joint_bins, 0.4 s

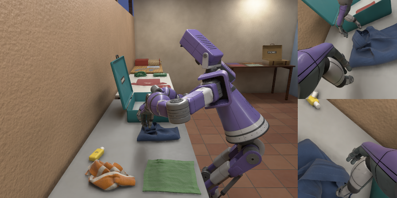R joints 70 18 -41 100 32 -90 23, 543 -39 102, -12 -5 -99, 91 40 -13, 76, tips 15 1 124, 21 92 125, 4 92 126, -13 93 122. L joints 102 76 -84 129 75 -49 11, 430 191 157, 0 0 -100, -71 71 0, 12, tips 15 -33 124, 21 -60 125, 4 -60 125, -13 -61 122. Torso joints 405. Base. Camera -33 1322 683, 36 -89 -28, -93 -37 -2

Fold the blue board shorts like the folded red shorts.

122 127 124 118 123 138 127 207 128 128 128 128 128 128 128 128 128 128 128 128 128 128 128 128 128 128 128 32 128 128 128 128 128 128 128 128 128 128 128 128 128 128 128 128
